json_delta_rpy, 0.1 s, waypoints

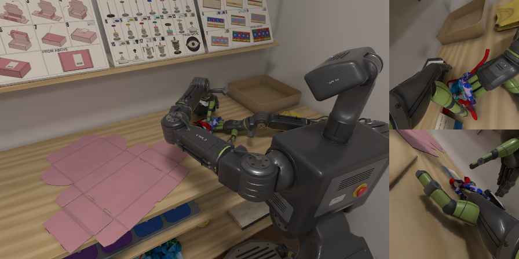R 556 -14 718, 26 18 -95, 65 69 31, 96, tips 120 35 37, 26 142 100, 4 150 106, -18 144 97, -24 37 55. L 617 33 844, -6 -7 -100, -72 70 0, 96, tips 15 13 123, 22 -118 118, 4 -121 123, -15 -131 110, -35 -119 91. Base. Camera -291 546 1466, 75 -34 -57, -40 -91 2

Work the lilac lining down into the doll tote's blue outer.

{"right": {"position": {"x": 0.0, "y": -0.5, "z": 0.0}, "grip": 0.99, "index": {"index_x": -0.1, "index_y": 0.2, "index_z": -0.1}, "middle": {"middle_x": 0.0, "middle_y": -0.4, "middle_z": -0.6}, "ring": {"ring_x": 0.0, "ring_y": 0.0, "ring_z": -0.1}, "little": {"little_x": -0.1, "little_y": 0.0, "little_z": -0.1}}, "left": {"position": {"x": -1.4, "y": 1.3, "z": -16.3}, "rotation": {"roll": 0.0, "pitch": 0.6, "yaw": -0.1}, "thumb": {"thumb_x": -0.1, "thumb_y": 0.0, "thumb_z": 0.3}, "index": {"index_x": -0.1, "index_y": -0.1, "index_z": -0.1}, "middle": {"middle_x": 0.0, "middle_y": 0.3, "middle_z": 0.0}, "ring": {"ring_x": 0.1, "ring_y": 0.3, "ring_z": 0.4}, "little": {"little_x": 0.3, "little_y": 0.8, "little_z": 0.8}}, "base": {"forward": 0.1, "left": 0.3, "turn_left": 0.0}}
